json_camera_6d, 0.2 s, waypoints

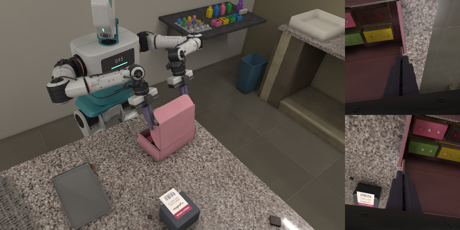R -92 52 1214, 22 88 42, 70 -44 56, 2. L 69 -46 1339, 22 88 42, 72 -43 54, 2. Base. Camera 1044, 6 -74 -67
{"right": {"position": [-0.092, 0.052, 1.214], "rotation": [-0.680, -0.167, 0.714, 0.699, -0.442, 0.562], "gripper": 0.002}, "left": {"position": [0.069, -0.046, 1.339], "rotation": [-0.654, -0.186, 0.734, 0.725, -0.432, 0.536], "gripper": 0.002}, "base": [0.000, 0.000, 0.000]}

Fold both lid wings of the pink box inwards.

{"right": {"position": [-0.098, 0.051, 1.233], "rotation": [-0.553, -0.081, 0.829, 0.780, -0.401, 0.480], "gripper": 0.000}, "left": {"position": [0.053, -0.042, 1.350], "rotation": [-0.694, -0.004, 0.720, 0.638, -0.468, 0.612], "gripper": 0.000}, "base": [0.000, 0.000, 0.000]}
